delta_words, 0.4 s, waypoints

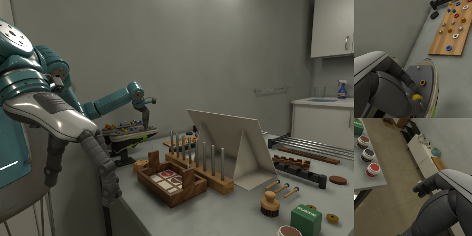R -147 142 266, 0 100 0, 93 0 -37, 96, tips 15 -12 123, 21 106 124, 4 106 125. L -175 233 1047, 0 100 0, -3 0 -100, 8, tips 15 -31 124, 15 -64 125, 6 -44 70. Base. Camera 416, -1 18 98, 100 4 0

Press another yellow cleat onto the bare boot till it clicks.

L left 2 up 18 away 12 open 1t500500500i500500500m500500503 B500500500
